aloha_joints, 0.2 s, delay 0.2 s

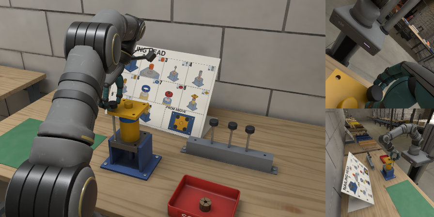R joints -14 46 2 57 17 109 -150, 460 148 223, 0 0 -100, -97 25 0, 31, tips 13 18 104, 20 61 105, 6 61 105. Torso joints 569. Base. Camera -177 -264 605, 82 33 -47, 38 -92 0
[-0.243, 0.806, 0.027, 0.988, 0.302, 1.910, -2.609, 0.38, 0.013, 0.018, 0.104, 0.020, 0.061, 0.105, 0.006, 0.061, 0.105, 0.569, 0.000, 0.000, 0.000]

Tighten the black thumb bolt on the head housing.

[-0.243, 0.804, 0.026, 0.990, 0.304, 1.908, -2.601, 0.29, 0.013, 0.023, 0.104, 0.020, 0.056, 0.105, 0.006, 0.056, 0.105, 0.569, 0.000, 0.000, 0.000]
